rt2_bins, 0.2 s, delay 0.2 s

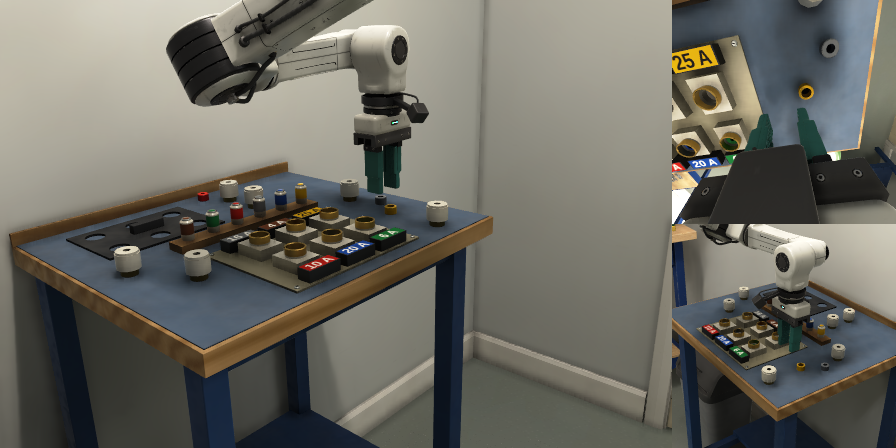R 481 -267 67, 0 0 -100, -53 -85 0, 34. Base. Camera 334 826 373, 20 -93 -32, -98 -20 -3

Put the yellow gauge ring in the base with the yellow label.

0 126 123 125 128 128 128 163 128 128 128
